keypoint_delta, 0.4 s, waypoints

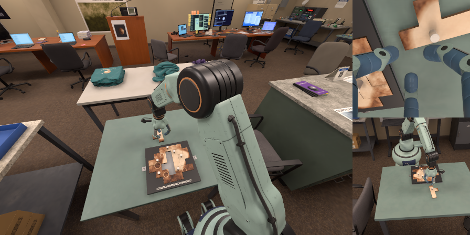R -93 592 441, -1 100 -1, 49 1 87, 34, tips 0 -25 146, 22 12 146, -22 13 146. Base. Camera 663, 0 71 70, 100 0 0

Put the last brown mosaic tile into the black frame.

R483511530498500500505499507t500500500i500500500m500500500 B500500500
